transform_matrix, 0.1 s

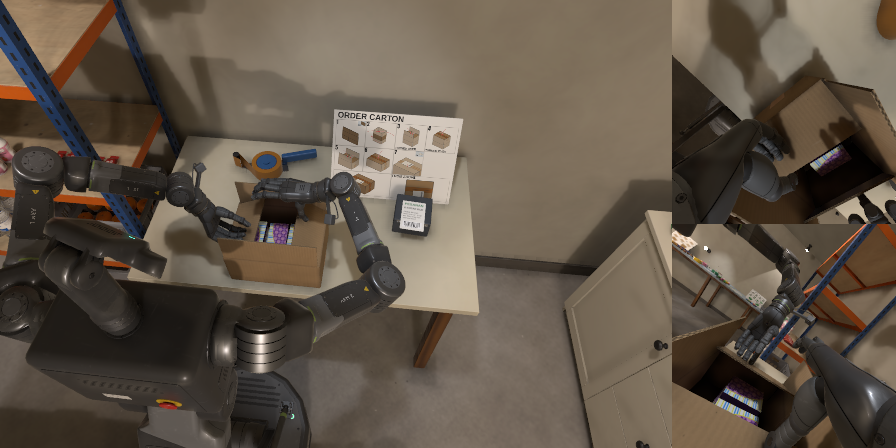R 484 -144 1013, 0 54 -84, 1 84 54, 96, tips 15 -37 105, 21 130 107, 4 131 108, -12 131 105, -30 124 85. L 428 -50 987, 0 -91 -42, -1 -42 91, 28, tips 15 -24 124, 21 -69 125, 4 -66 125, -12 -70 121, -28 -72 109. Base. Camera -267 -393 2047, 57 6 -82, 11 -99 0
right matrix: -1.000 0.013 0.002 0.484 0.012 0.843 0.538 -0.144 0.005 0.538 -0.843 1.013; gripper: 0.096; thumb: 0.015 -0.037 0.105; index: 0.021 0.130 0.107; middle: 0.004 0.131 0.108; ring: -0.012 0.131 0.105; little: -0.030 0.124 0.085
left matrix: 1.000 -0.009 -0.003 0.428 -0.006 -0.420 -0.908 -0.050 0.007 0.908 -0.420 0.987; gripper: 0.028; thumb: 0.015 -0.024 0.124; index: 0.021 -0.069 0.125; middle: 0.004 -0.066 0.125; ring: -0.012 -0.070 0.121; little: -0.028 -0.072 0.109
base: 0.000 0.000 0.000

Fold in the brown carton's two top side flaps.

right matrix: -1.000 0.011 0.006 0.484 0.012 0.884 0.468 -0.129 0.000 0.468 -0.884 0.988; thumb: 0.014 -0.035 0.107; index: 0.021 0.131 0.107; middle: 0.004 0.131 0.109; little: -0.030 0.126 0.084
left matrix: 1.000 -0.006 -0.003 0.428 -0.006 -0.493 -0.870 -0.056 0.004 0.870 -0.493 0.968; gripper: 0.033; thumb: 0.015 -0.025 0.124; index: 0.021 -0.072 0.126; middle: 0.003 -0.071 0.126; ring: -0.012 -0.069 0.121
